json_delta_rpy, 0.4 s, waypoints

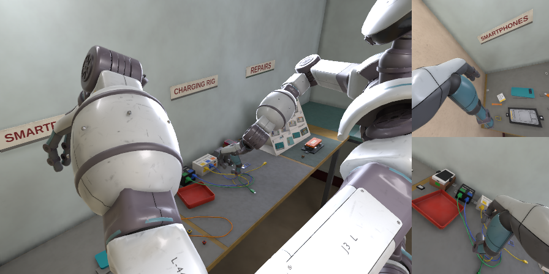R 542 -262 111, 2 -2 -100, 93 -37 3, 19, tips 24 31 133, 25 85 135, 9 55 93. L 621 414 488, 0 0 -100, -99 -17 1, 119, tips 22 14 152, 30 -130 154, 6 -130 154. Base. Camera 137 771 825, 41 -80 -44, -89 -46 0

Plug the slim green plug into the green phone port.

{"right": {"position": {"x": -40.5, "y": -23.6, "z": -10.7}, "rotation": {"roll": 0.9, "pitch": 0.2, "yaw": 26.7}, "thumb": {"thumb_x": 0.1, "thumb_y": 0.6, "thumb_z": -0.1}, "middle": {"middle_x": 0.0, "middle_y": 0.0, "middle_z": 0.1}}, "left": {"position": {"x": 0.0, "y": 0.2, "z": 0.2}, "rotation": {"roll": 0.1, "pitch": 0.0, "yaw": 0.0}}}
